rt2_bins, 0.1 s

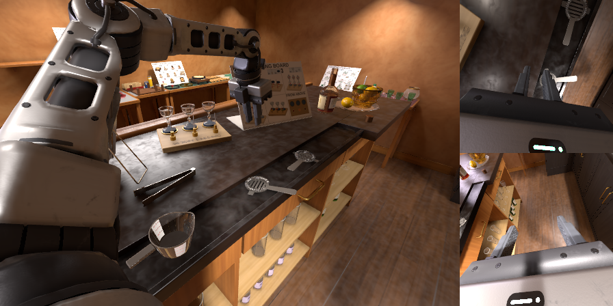R 530 -232 247, 84 12 -53, 14 -99 0, 76. L 542 451 165, 26 2 -96, 7 -100 -1, 23. Base. Head 48 30. Camera 101 67 383, 58 64 -50, 74 -67 0

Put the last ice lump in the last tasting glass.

0 128 128 128 128 128 128 78 128 128 128 128 128 128 201 105 128 128 128 128
